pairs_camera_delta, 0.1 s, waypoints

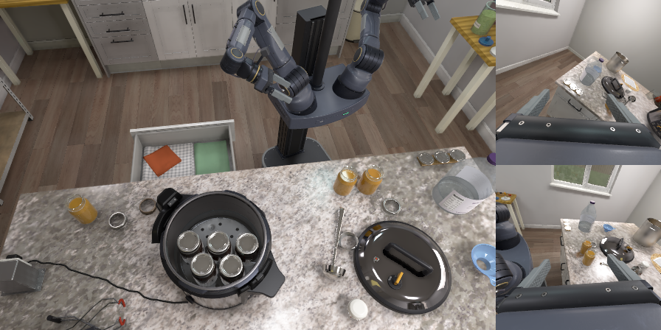R 141 -263 1118, 87 41 27, -6 64 -77, 110. L 753 -613 1282, 37 92 -9, -77 25 -59, 110. Base. Camera 1168, -1 -57 -82

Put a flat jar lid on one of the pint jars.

R: position x=+0 y=-1 z=+0 rotation rx=-0.1 ry=+0.1 rz=+0.0 | L: position x=+0 y=+0 z=+0 rotation rx=-0.1 ry=+0.0 rz=+0.0 | base forward=+42 left=+44 turn_left=+4.7
